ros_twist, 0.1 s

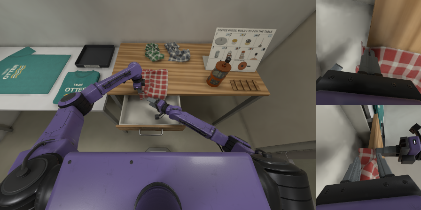R 490 56 867, 55 78 -29, 17 24 96, 42. L 578 134 874, -1 0 -100, 100 0 -1, 3. Base. Head 0 62. Camera 115 0 1523, 47 0 -88, 0 -100 0

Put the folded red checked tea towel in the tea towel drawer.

right_twist: {linear: {x: 0.000, y: 0.000, z: 0.000}, angular: {x: 0.00, y: 0.00, z: 0.00}}
right_gripper: {position: 0.042}
left_twist: {linear: {x: 0.000, y: 0.000, z: 0.000}, angular: {x: 0.00, y: 0.00, z: 0.00}}
left_gripper: {position: 0.000}
cmd_vel: {linear: {x: 0.000, y: 0.000}, angular: {z: 0.00}}
head: {pan: 0.00, tilt: 0.00}
